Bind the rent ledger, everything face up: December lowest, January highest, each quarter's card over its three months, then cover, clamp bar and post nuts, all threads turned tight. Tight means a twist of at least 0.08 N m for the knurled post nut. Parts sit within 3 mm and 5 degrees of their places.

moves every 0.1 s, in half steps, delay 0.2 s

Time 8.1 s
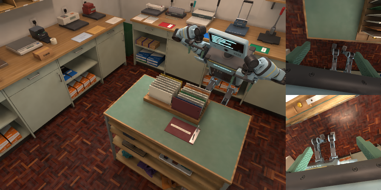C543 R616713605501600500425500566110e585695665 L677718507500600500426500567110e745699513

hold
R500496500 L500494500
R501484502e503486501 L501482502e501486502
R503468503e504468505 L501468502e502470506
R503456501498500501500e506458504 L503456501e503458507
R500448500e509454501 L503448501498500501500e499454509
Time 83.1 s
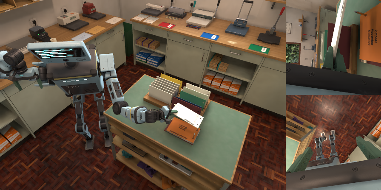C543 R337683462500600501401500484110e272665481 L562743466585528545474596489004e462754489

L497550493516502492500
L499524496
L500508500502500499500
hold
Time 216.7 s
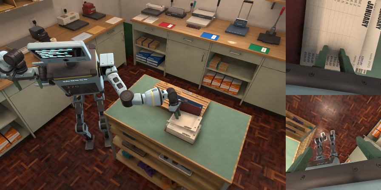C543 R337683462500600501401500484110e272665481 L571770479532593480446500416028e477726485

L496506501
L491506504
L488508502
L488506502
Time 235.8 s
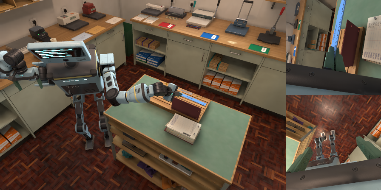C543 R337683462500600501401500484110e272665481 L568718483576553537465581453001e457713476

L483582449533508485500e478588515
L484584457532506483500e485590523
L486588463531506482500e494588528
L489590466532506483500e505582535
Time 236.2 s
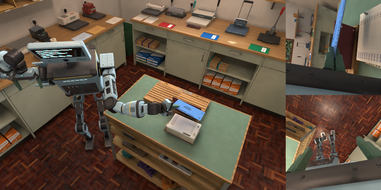C543 R337683462500600501401500484110e272665481 L565736472583534543474594477001e451734477

L491588471530504484500e515572539
L493574481525502486500
L496552489518502491500
L498526494
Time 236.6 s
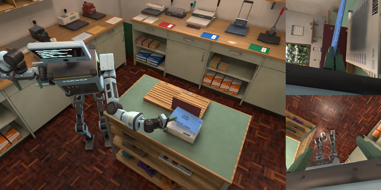C543 R337683462500600501401500484110e272665481 L562753465588515546484599498001e451752484

hold
hold
L498504501499500498500
L498510501501498497500
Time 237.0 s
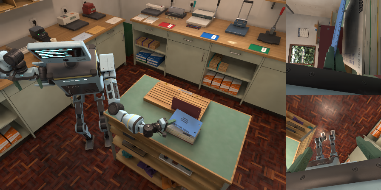C543 R337683462500600501401500484110e272665481 L562760464588507546489599506001e454757488

L498516501
L500518500
L500522500
L500520500500500500513
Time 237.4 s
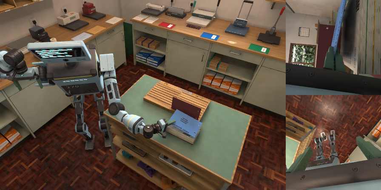C543 R337683462500600501401500484110e272665481 L561763464588506547489599507001e454757488

L500512500
L501504502
hold
hold
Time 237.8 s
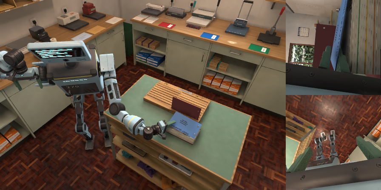C543 R337683462500600501401500484110e272665481 L561766464588506547490599507014e455759489

hold
L469500482
L438500466
L422502457e449494485
L423500461498500501500
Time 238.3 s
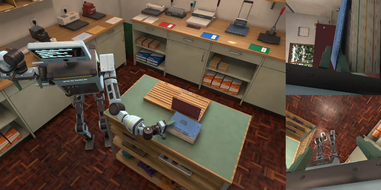C543 R338683462500600501401500484110e272665481 L559766463588506547489599507014e454759489

L444484472494498502500
L472468487490498506500
L497464510482494509500
L513470529474488510500
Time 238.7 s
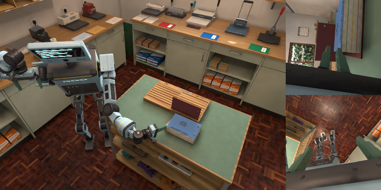C543 R337683462500600501401500484110e272665481 L544765455588508547489599505014e444757486

L522476541470484511500
L523486545468484512500
L524490546468484512500
L526492546468484512500
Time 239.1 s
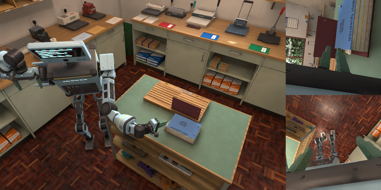C543 R337683462500600501401500484110e272665481 L545758460583523551482597486014e442752483

L526490546468484512500
L526488546468486512500e513460484
L525486544468488512500e513456484
L523484545468492512500
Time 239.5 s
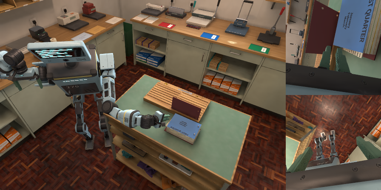C543 R337683462500600501401500484110e272665481 L551756470574543552476589461014e445745480

L525482544466496513500
L527480543467498515500
L526476541467502515500
L526474539466504513500
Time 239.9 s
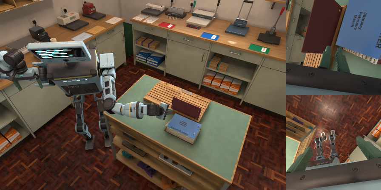C543 R337683462500600501401500484110e272665481 L556753479566562543471574439014e448736477

L525472538466508513500
L524472536468510512500
L524470536468510512500
L524470536468512512500
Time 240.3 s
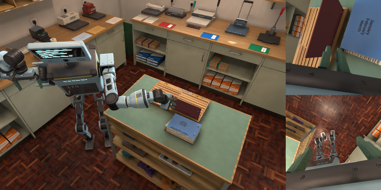C543 R337683462500600501401500484110e272665481 L562747488559577523462552424014e455722475

L524470536468512512500e553420521
L524470534468510512500
L522476535466508513500
L521484533469508514500
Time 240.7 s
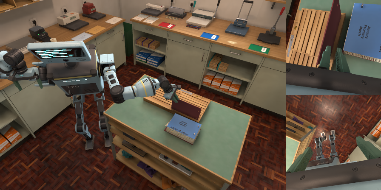C543 R337683462500600501401500484110e272665481 L568741496553585499452529417014e465706478

L516492526475504512500
L511500517482500509500
L505502507491500505500
L501500502496500501500
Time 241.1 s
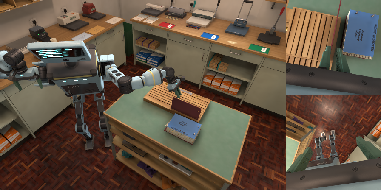C543 R337683462500600501401500484110e272665481 L572737502544587477446505416014e477694486

hold
L500500500500500500500
L500504500
L503526501
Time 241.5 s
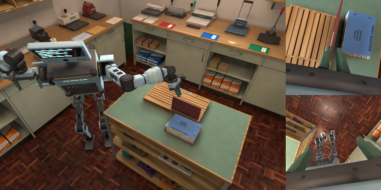C543 R337683462500600501401500484110e272665481 L573737503542586472446500416014e479693488

L504552500
L502574499
L502580499502502499500e507532495
L500566500e504524499
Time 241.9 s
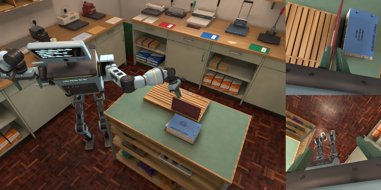C543 R337683462500600501401500484110e272665481 L573743503542586473446500416014e480696487

L498546501500500500500e504522499
L498524501
L500510500
hold
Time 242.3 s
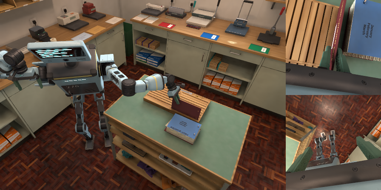C543 R337683462500600501401500484110e272665481 L573757503542587473445500416014e480702486

L500500500500500500486
hold
hold
hold
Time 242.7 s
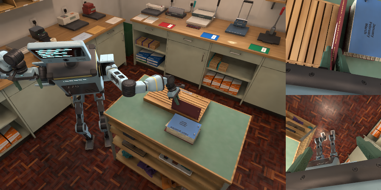C543 R337683462500600501401500484110e272665481 L573758503542587473445500416006e481703486

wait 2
L501466502
L500430500
L500408500
L500406500e495450508
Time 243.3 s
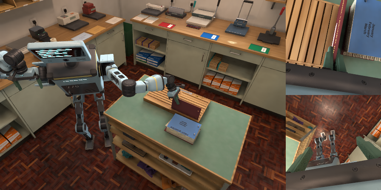C543 R337683462500600501401500484110e272665481 L573758503542587473445500416004e481702486

L500412500
L500426500
L500456500
hold
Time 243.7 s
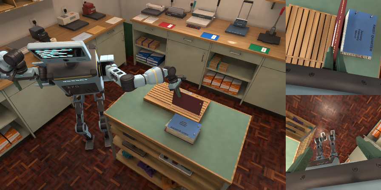C543 R337683462500600501401500484110e272665481 L573736503542587473445500416004e479692488

hold
hold
L500498494510498494500
L497498486522498490500
